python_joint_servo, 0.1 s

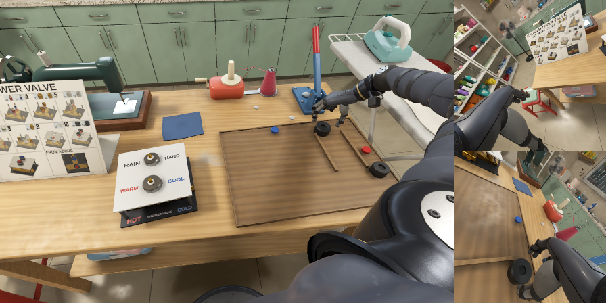R joints 83 81 -111 50 149 -59 -86, 445 -659 67, 0 0 -100, 84 54 0, 66, tips 15 7 124, 23 87 125, 6 87 125, -10 40 66, -22 39 59. L joints -38 62 86 134 85 -104 23, 291 466 314, 0 0 -100, -98 -18 0, 96, tips 15 12 123, 21 -106 124, 4 -106 125, -13 -107 122, -28 -104 102. Torso joints 649. Base. Head -30 50. Camera 117 -39 596, 56 -32 -77, -50 -87 0
right.servo_j([1.445, 1.417, -1.944, 0.875, 2.595, -1.024, -1.495])
right.gripper.move(0.066)
right.move_thumb(0.015, 0.007, 0.124)
right.move_index(0.023, 0.087, 0.125)
right.move_middle(0.006, 0.087, 0.125)
right.move_ring(-0.010, 0.040, 0.066)
right.move_little(-0.022, 0.039, 0.059)
left.servo_j([-0.663, 1.081, 1.500, 2.332, 1.487, -1.813, 0.402])
left.gripper.move(0.096)
left.move_thumb(0.015, 0.012, 0.123)
left.move_index(0.021, -0.106, 0.124)
left.move_middle(0.004, -0.106, 0.125)
left.move_ring(-0.013, -0.107, 0.122)
left.move_little(-0.028, -0.104, 0.102)
torso.move(0.649)
base.move(0.000, 0.000, 0.000)
head.move(-0.525, 0.874)

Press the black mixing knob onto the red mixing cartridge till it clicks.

right.servo_j([1.447, 1.417, -1.944, 0.877, 2.589, -1.022, -1.492])
right.move_middle(0.006, 0.088, 0.125)
right.move_ring(-0.009, 0.040, 0.066)
right.move_little(-0.021, 0.039, 0.059)
